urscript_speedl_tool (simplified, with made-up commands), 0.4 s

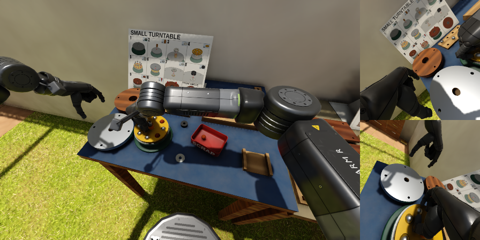R -163 410 322, -3 100 3, -73 -4 68, 14, tips 17 26 106, 17 67 108, 6 44 71, -10 40 62, -22 40 57. L -350 362 382, 0 100 0, -39 0 -92, 56, tips 15 2 125, 15 -95 125, 7 -43 75, -10 -41 66, -21 -39 60. Base. Head 6 40. Camera 465, -1 76 65, 100 1 0

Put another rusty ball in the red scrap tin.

right: speedl(in_tool([-0.004, 0.001, -0.076, 0.00, -0.01, -0.01]), a=5)
right: rq_move(218)
right: set_thumb([0.000, 0.000, 0.000])
right: set_index([0.000, 0.000, 0.000])
right: set_middle([0.000, -0.001, 0.003])
right: set_ring([0.000, 0.002, 0.004])
right: set_little([-0.001, -0.001, 0.003])
left: speedl(in_tool([0.000, 0.000, 0.000, 0.00, 0.00, 0.00]), a=5)
left: rq_move(106)
left: set_thumb([0.000, 0.000, 0.000])
left: set_index([0.000, 0.000, 0.000])
left: set_middle([0.000, 0.000, 0.000])
left: set_ring([0.000, 0.000, 0.000])
left: set_little([0.000, 0.000, 0.000])
set_base([0.000, 0.000, 0.000])
set_head([0.00, 0.00])
